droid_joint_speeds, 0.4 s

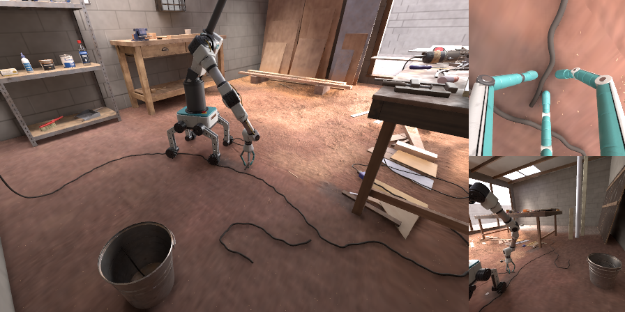R joints 75 20 -117 50 -112 32 -115, 490 -138 11, 0 0 -100, 99 -17 0, 36, tips 0 -25 200, 22 11 199, -22 11 199. Torso joints 18. Base. Camera 871 -1581 1009, -28 81 -52, 95 31 -3

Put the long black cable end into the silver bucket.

[0.00, 0.00, 0.00, 0.00, 0.00, 0.00, 0.00, 0.90, 0.000, 0.004, 0.001, -0.006, -0.005, 0.002, 0.000, 0.000, 0.000, 0.000, 0.000, 0.000, 0.000]
